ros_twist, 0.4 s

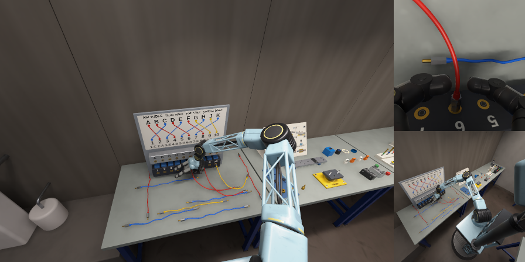R 785 113 67, 8 26 -96, -10 96 25, 19, tips 0 -22 157, 30 123 158, 0 20 160, -30 125 157. Base. Head -9 36. Camera 27 190 1005, 80 -12 -58, -15 -99 0

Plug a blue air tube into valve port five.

twist: {linear: {x: -0.021, y: 0.013, z: 0.038}, angular: {x: 0.00, y: 0.00, z: 0.04}}
gripper: {position: 0.019}
thumb: {thumb_x: 0.000, thumb_y: 0.000, thumb_z: 0.000}
index: {index_x: 0.000, index_y: 0.000, index_z: 0.000}
middle: {middle_x: 0.000, middle_y: 0.000, middle_z: 0.000}
ring: {ring_x: 0.000, ring_y: 0.000, ring_z: 0.000}
cmd_vel: {linear: {x: 0.000, y: 0.000}, angular: {z: 0.000}}
head: {pan: 0.00, tilt: 0.00}
